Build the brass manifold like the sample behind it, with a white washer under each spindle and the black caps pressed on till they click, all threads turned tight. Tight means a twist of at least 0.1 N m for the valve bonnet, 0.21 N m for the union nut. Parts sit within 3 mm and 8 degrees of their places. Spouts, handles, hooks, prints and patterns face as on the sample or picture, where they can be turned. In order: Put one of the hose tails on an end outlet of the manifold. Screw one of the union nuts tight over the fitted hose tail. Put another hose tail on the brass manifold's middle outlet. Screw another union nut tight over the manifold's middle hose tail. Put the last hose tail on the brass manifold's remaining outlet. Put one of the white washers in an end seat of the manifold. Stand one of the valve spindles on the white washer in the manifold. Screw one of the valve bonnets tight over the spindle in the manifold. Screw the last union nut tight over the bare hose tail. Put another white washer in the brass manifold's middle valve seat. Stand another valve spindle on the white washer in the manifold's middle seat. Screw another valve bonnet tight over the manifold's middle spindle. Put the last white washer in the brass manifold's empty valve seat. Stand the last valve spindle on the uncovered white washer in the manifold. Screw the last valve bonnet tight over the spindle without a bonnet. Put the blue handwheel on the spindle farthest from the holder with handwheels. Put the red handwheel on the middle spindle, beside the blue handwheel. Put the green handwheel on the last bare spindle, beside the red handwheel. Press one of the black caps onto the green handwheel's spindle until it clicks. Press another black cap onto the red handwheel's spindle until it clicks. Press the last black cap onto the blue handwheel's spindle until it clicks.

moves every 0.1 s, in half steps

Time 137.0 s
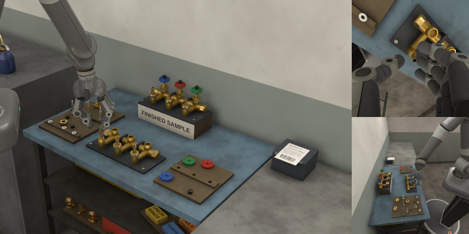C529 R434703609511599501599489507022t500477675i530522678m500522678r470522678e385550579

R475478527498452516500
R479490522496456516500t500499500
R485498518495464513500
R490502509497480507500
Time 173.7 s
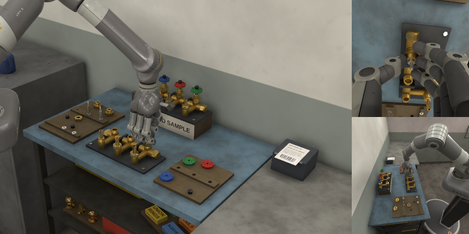C529 R481709596500600500436500423014t500482675i530512676m500520678r470512676e402584614

R503500499500602500500
R503502499500602500500
R503502499500604500500
R503500497500596500500e484552537
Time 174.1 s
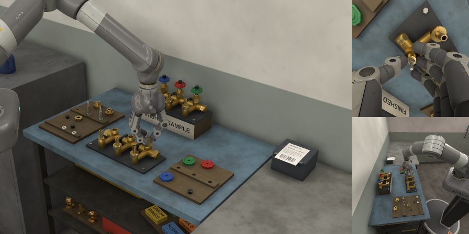C529 R481709596500600500401500483014t500483675i530512676m500520678r470512676e398594622

R503500499500558500500
hold
R503500499500502500500
hold
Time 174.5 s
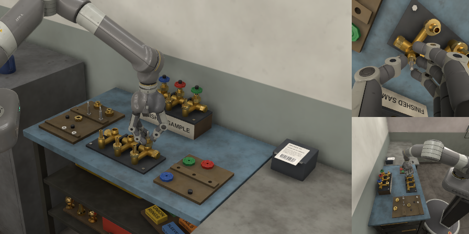C529 R481709596500600500400500510014t500483675i530512676m500520678r470512676e397598625

hold
R500500500500500500500
hold
hold
hold
